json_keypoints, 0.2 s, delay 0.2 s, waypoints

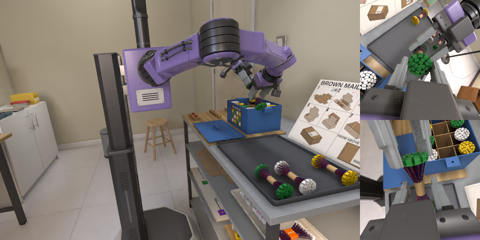R 495 -193 228, 1 71 -71, 100 -2 0, 44. L 493 -144 269, 5 -76 -65, -77 -44 46, 48. Base. Camera -6 -997 407, 18 94 -29, 97 -21 -7
{"right": {"points": [493.6, -277.6, 312.8, 463.5, -192.1, 227.9, 527.3, -193.4, 228.0]}, "left": {"points": [487.5, -52.5, 346.6, 467.2, -158.6, 284.4, 519.5, -129.0, 253.6]}, "base": [0.0, 0.0, 0.000]}

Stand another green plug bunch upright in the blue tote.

{"right": {"points": [487.8, -306.8, 332.9, 457.1, -221.6, 248.0, 520.9, -222.5, 247.9]}, "left": {"points": [491.6, -33.4, 347.1, 475.8, -136.7, 281.7, 519.3, -111.9, 256.3]}, "base": [0.2, 0.0, -0.001]}
